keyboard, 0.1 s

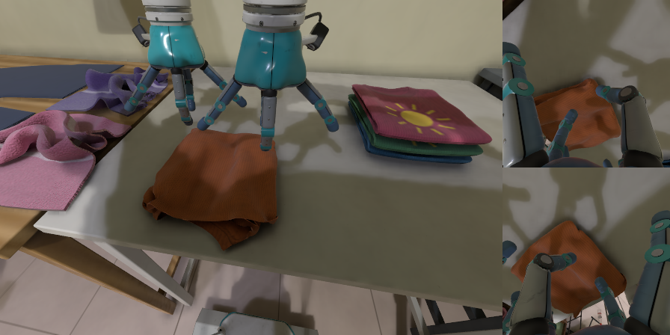R 21 163 233, -1 100 0, -4 0 -100, 41, tips 0 -27 123, 95 0 109, 0 27 123, -92 0 112. L -112 174 311, -2 100 -9, -14 9 99, 41, tips 0 27 123, 97 0 108, 0 -27 124, -97 0 108. Base. Head 9 46. Camera 243, 0 72 70, 100 0 0

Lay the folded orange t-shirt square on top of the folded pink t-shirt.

R> d1 f2 w7 x1 L> f2 i1 x1
